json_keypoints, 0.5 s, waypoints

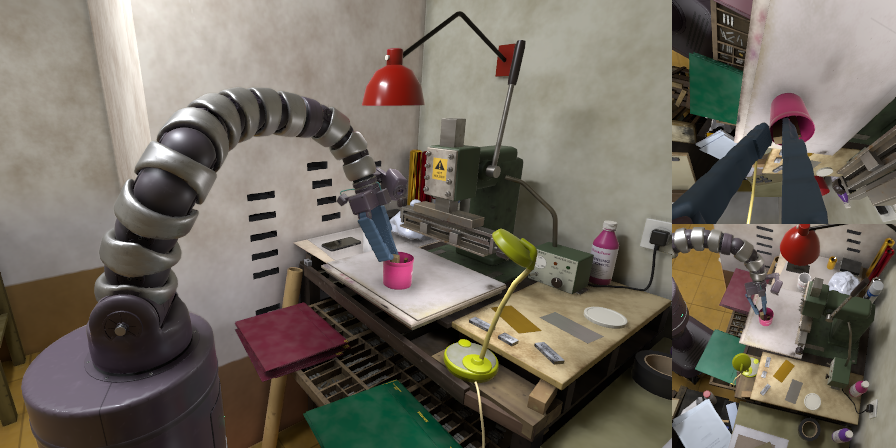R 584 240 207, 29 -24 -93, 68 73 3, 22. Camera 219 -642 594, 23 93 -30, 97 -24 -1
{"arm": {"points": [548.8, 268.2, 318.7, 569.8, 224.7, 206.9, 598.1, 255.2, 208.1]}}

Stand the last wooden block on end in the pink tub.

{"arm": {"points": [546.8, 262.2, 370.8, 565.9, 221.2, 257.7, 594.4, 251.6, 259.2]}}
